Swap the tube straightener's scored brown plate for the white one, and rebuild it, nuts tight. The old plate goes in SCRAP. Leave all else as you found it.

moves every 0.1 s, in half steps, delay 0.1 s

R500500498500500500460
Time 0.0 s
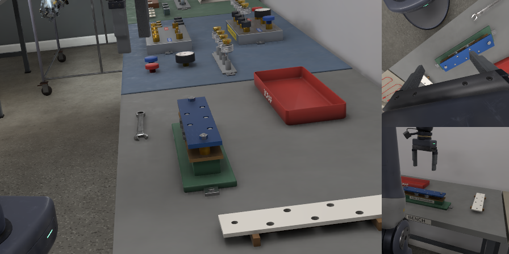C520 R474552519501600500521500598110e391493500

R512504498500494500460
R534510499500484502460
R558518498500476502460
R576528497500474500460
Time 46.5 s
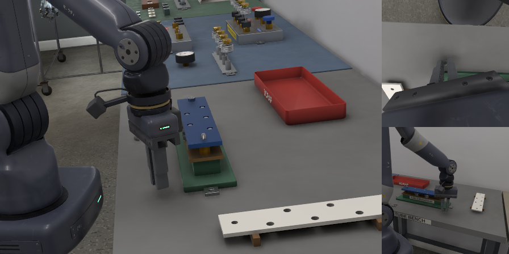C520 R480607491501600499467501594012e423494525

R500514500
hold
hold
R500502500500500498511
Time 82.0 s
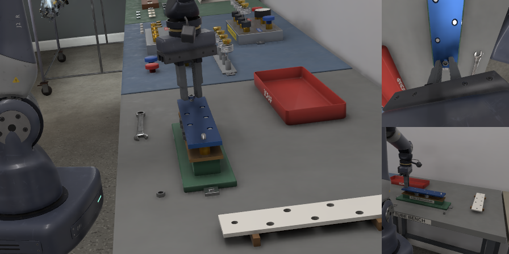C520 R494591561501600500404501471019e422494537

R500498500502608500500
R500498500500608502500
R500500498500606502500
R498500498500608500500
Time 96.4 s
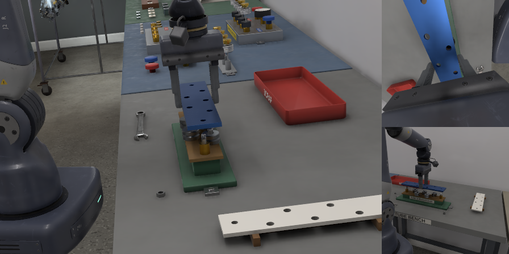C520 R499585534502600500400502491058e419493533

R590504521
R592528521
R582550519
R552576512
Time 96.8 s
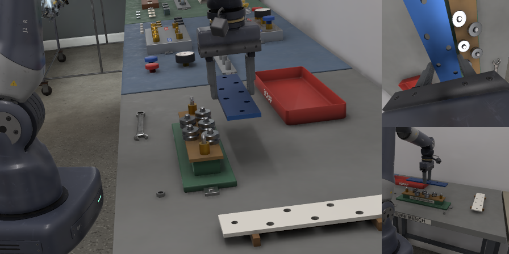C520 R517586538501600500400501491058e437497534

R524592504
R504578500
R498558500
R498540498
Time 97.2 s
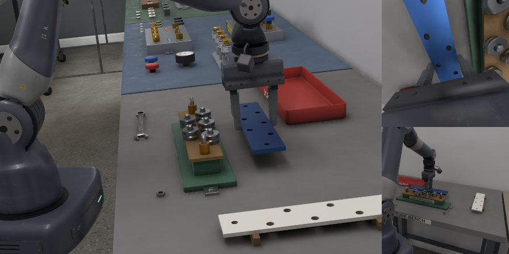C520 R524603540501600500400501491058e450502535

R498528498
hold
hold
hold
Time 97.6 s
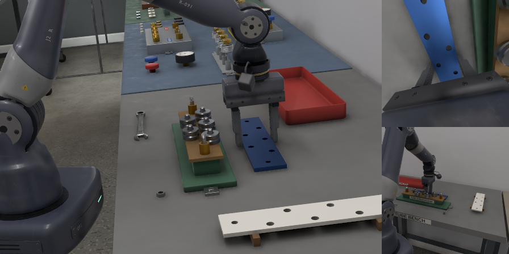C520 R524610540501600500400501491058e453504536

R498498498
hold
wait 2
R498500500500500500514
hold
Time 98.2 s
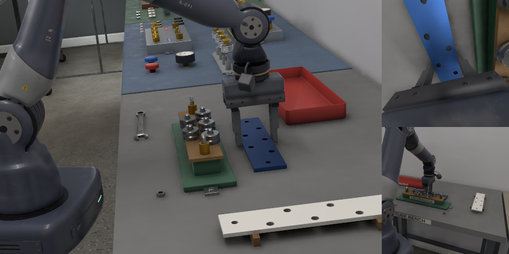C520 R524610540501600500400501491058e453504536

hold
hold
hold
R498498498
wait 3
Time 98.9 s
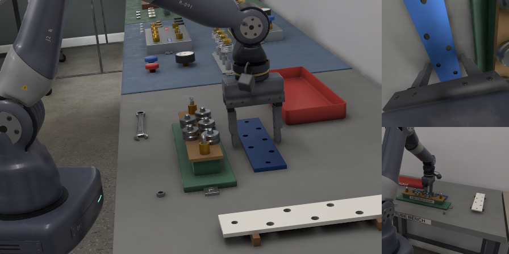C520 R524610540501600500400501491072e453504536

R498472500
R496440500
R492414502
R484404506
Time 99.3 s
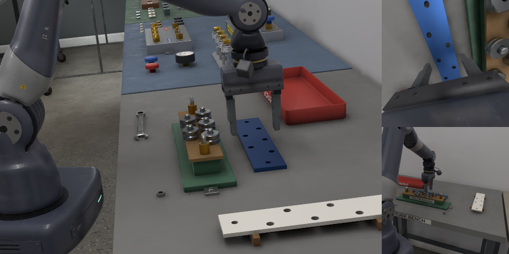C520 R524602540501600500400501491072e450502535

R462416522
R438438540500500500460
R422468555
R414488561
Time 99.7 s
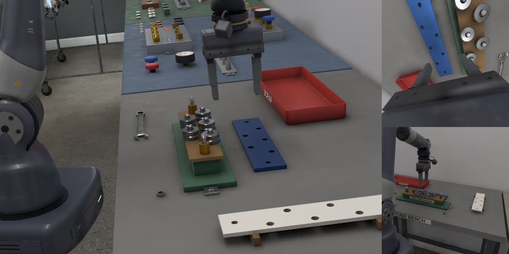C520 R514586546502600500400502491066e437497536

R412498563
R418506559
R440532542
R468558522
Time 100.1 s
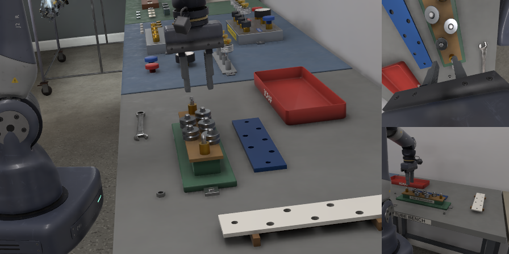C520 R497587560502600500400502491032e422494537

R490560506
R498548502
R500526500
hold
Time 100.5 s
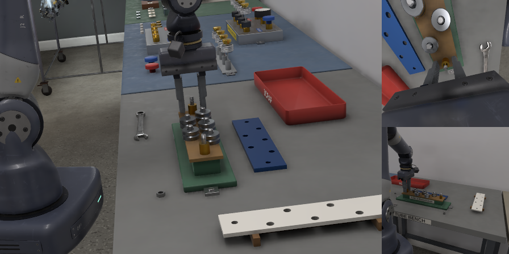C520 R494598561502600500400502491032e425494538

hold
R498498498502500500468
hold
hold
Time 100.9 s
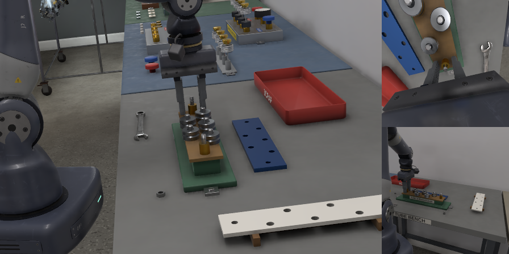C520 R494599561501600501400502491027e425494538

hold
hold
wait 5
R502498500
hold
